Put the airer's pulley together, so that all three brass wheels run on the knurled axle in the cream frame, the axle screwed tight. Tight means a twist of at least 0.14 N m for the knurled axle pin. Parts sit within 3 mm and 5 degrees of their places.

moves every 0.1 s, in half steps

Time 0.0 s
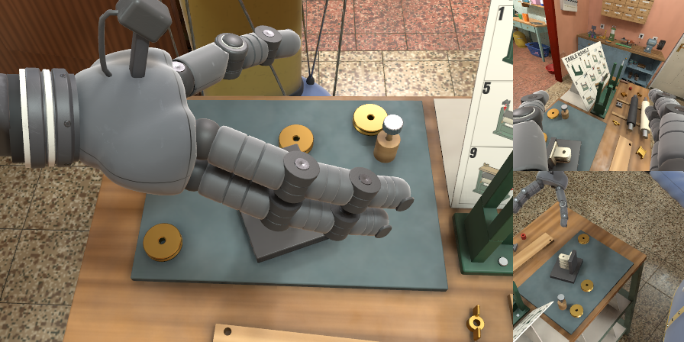C559 R512577307589538525532489406153t500408677i515590678m485590678e359605338

R502498504
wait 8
R500498503497500500500t500501500i500499500m500499500
R493506503488496499500t500509500i500491500m500491500
R487516505477492498500t500512500i500488500m500488500
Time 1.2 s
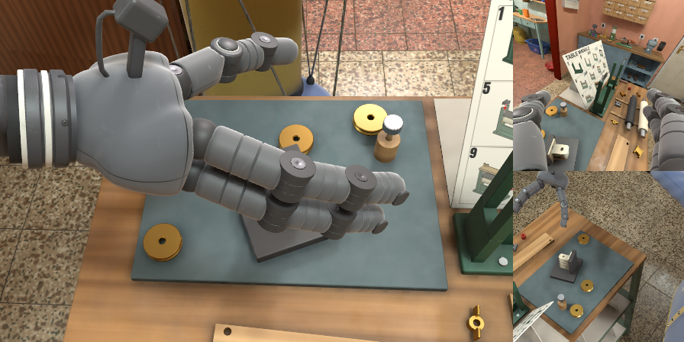C559 R511578307589539525533484407147t500414677i515584679m485584679e359604338

R481526506463486501500t500511499i500489499m500489499
R475532507449482506500t500508499i500490499m500490499
R475530507443478511500t500506500i500489500m500489500
R477526508439476513500t500506500i500488500m500488500
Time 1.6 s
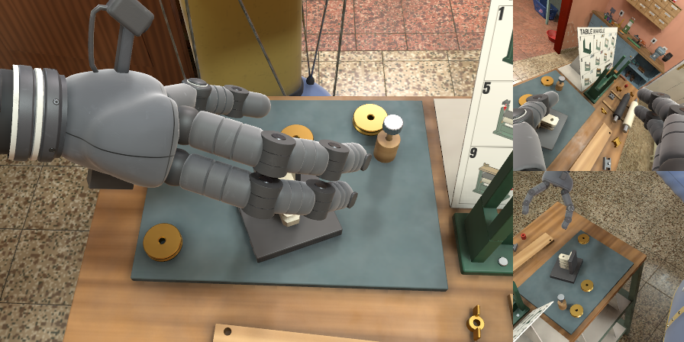C559 R506585307585549521544457421125t500425677i515571678m485571678e354599340

R481524509441474517500t500506500i500488500m500488500
R481524506442474520500t500507500i500488500m500488500
R484520506444472524500t500508500i500488500m500488500
R483520507445470525500t500509500i500488500m500488500
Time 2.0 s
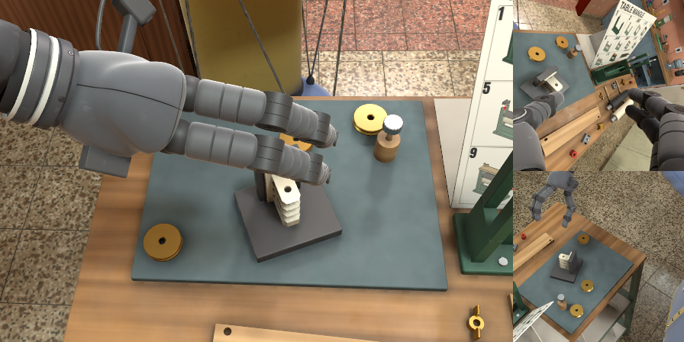C559 R502591308574566512564437456101t500433677i515556678m485556678e354590338

R485518507447468526500t500509500i500488497m500488497
R484518508449466527500t500509500i500488491m500488491e513448485
R487516508454466526500t500510500i500492493m500492493e503430492
R487516508457466526500t500510500i500495493m500495493
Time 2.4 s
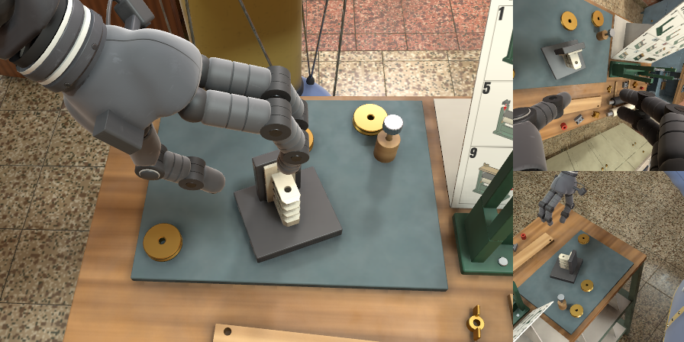C559 R497597309557582499582443502072t500446677i515540670m485540670e357578335

R488514506461466527500t500511494i500497494m500497494e498418499
R488514506463464528500t500512489i500498496m500498496e500408503
R488514506463462528500t500508495i500498498m500498498e504408505
R488516506465462529500t500506502i500495498m500495498e508420503
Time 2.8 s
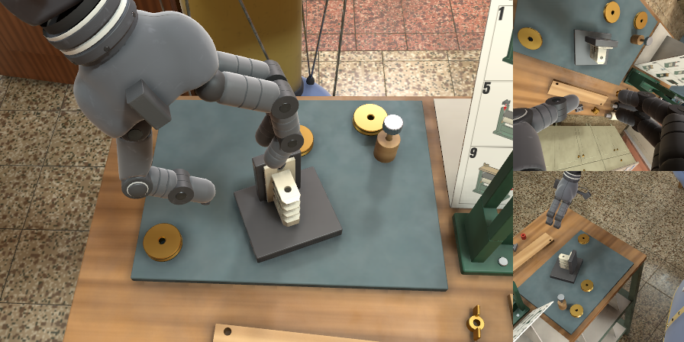C559 R494601309542590489585465539056t500459669i515537665m485537665e358560335

R488516506466460530500t500499500i500501500m500501500e513420502
R487516508468456531500t500502496i500501500m500501500e520422502
R487516508470454532500t500506495i500497499m500497499e522422503
R487518508471452534500t500500496i500501500m500501500e527422504
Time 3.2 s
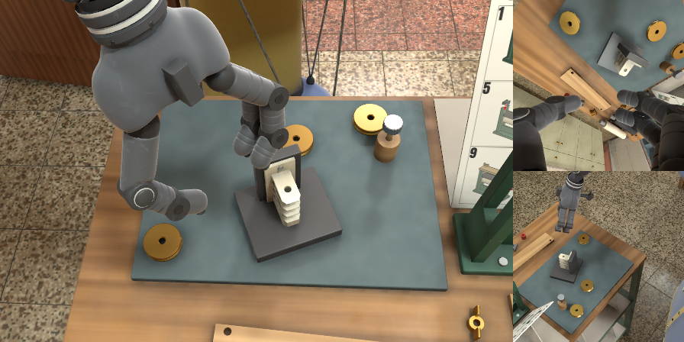C559 R491605310527594478572496570049t500464666i515535664m485535664e362542335

R487518508473450535500t500498497e529414508
R485518507477448535500i500503501m500503501e528406515
R485518507480448535500e529404521
R485520507481446533500e529406525
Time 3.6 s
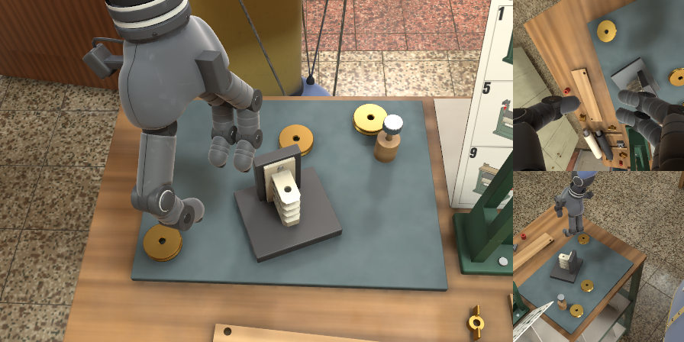C559 R487610310513594469537524590055t500460664i515538665m485537665e369522338

R484520508485444531500e526410529
R483522507488444531500e522424528
R481522506492442529500e510462517
R481524506494440525500e491500506
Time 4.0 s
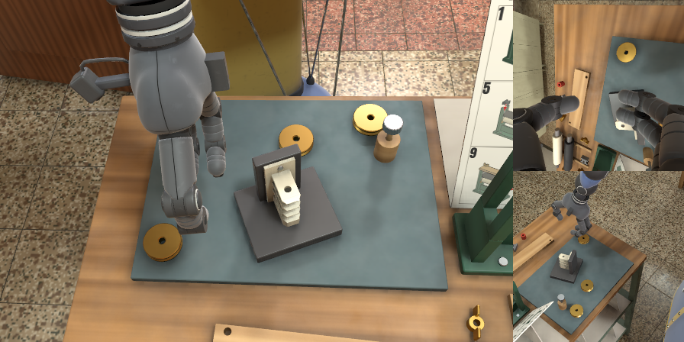C559 R483616311506594465490535593055t500460664i515538665m485538665e375507343

R479524505495438524500e483516500
R481524506497440522500e478522499
R484524506497440522500e477524501
R483526507497438522500e479526502
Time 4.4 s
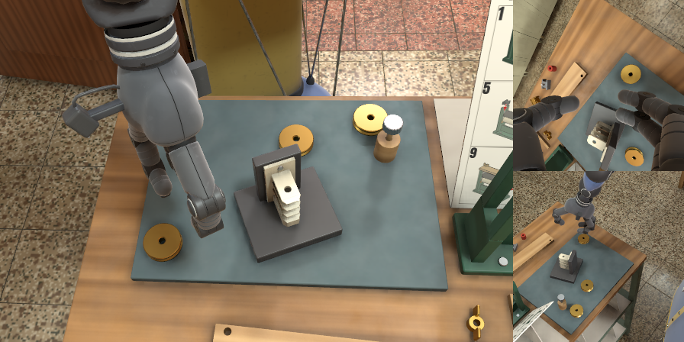C559 R479622312506594465445532577055t500460664i515538665m485538665e372509343

R481526506498438523500e474526501
R479526505503438524500e476526500
R479528505508438523500e477526501
R479528505512440521500e477526501
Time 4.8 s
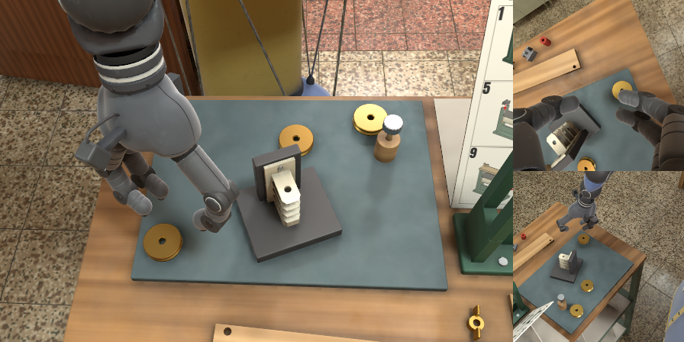C559 R474628312505596471412518543055t500460664i515538665m485538665e368513343

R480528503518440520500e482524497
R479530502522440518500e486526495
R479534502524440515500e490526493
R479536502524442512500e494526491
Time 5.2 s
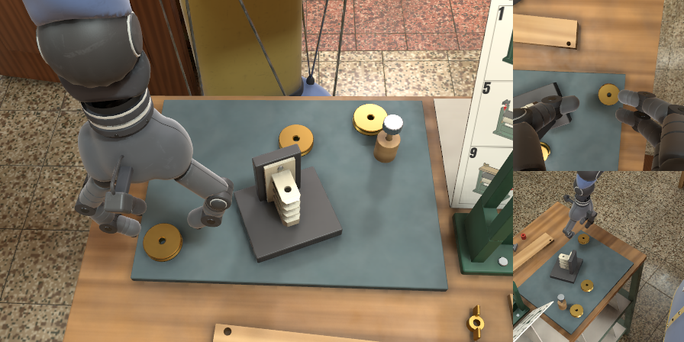C559 R469636313502599488400503502055t500460664i515538665m485538665e366518342

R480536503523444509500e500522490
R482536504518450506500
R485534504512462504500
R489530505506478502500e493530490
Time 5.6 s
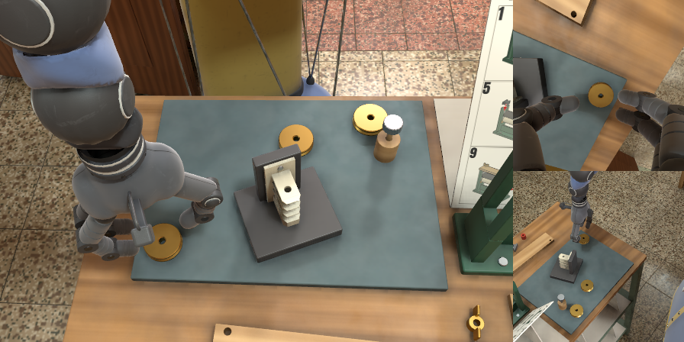C559 R465644313500600500405500470055t500460664i515538665m485538665e367522340

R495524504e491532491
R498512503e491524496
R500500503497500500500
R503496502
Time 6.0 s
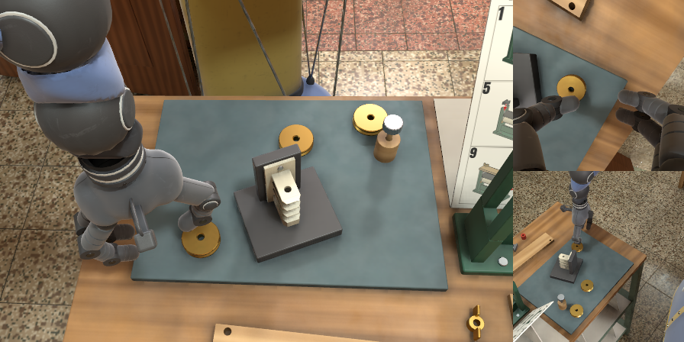C559 R464647313500600500405500468055t500460664i515538665m485538665e366526338

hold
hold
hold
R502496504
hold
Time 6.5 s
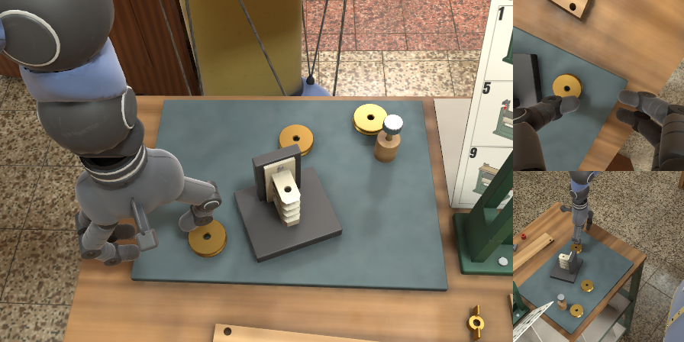C559 R465647313500600499405500468055t500460664i515538665m485538665e366525338

hold
R502496504
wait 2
R506496502500508500500
R512494504500518500500
